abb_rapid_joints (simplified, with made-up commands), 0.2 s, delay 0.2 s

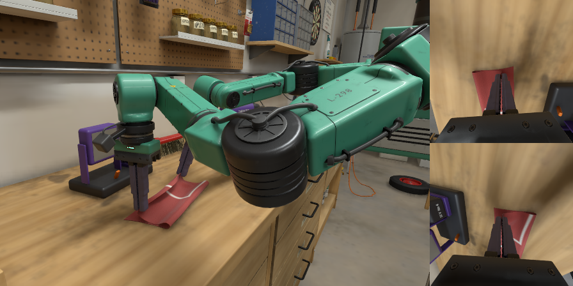R joints 85 -4 -97 68 78 -67 -29, 536 141 940, 23 20 -95, -94 -22 -27, 2. L joints 45 52 -40 95 65 -103 -48, 492 327 936, -1 -1 -100, 97 25 -1, 3. Torso joints 796. Camera 103 660 1207, 52 -81 -27, -84 -54 3
T_ROB_R: MoveAbsJ [85.0,-4.2,-97.4,68.1,78.0,-66.6,-28.6], v10, fine, tool0;
T_ROB_R: g_MoveTo 2.3;
T_ROB_L: MoveAbsJ [45.4,52.4,-40.2,94.6,65.5,-102.8,-47.8], v10, fine, tool0;
T_ROB_L: g_MoveTo 2.5;
Set_torso [796.2];

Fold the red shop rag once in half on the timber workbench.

T_ROB_R: MoveAbsJ [82.4,-6.9,-98.5,61.6,76.0,-62.2,-31.2], v150, fine, tool0;
T_ROB_R: g_MoveTo 0.8;
T_ROB_L: MoveAbsJ [47.4,48.7,-42.5,87.2,62.3,-99.9,-51.2], v150, fine, tool0;
T_ROB_L: g_MoveTo 0.0;
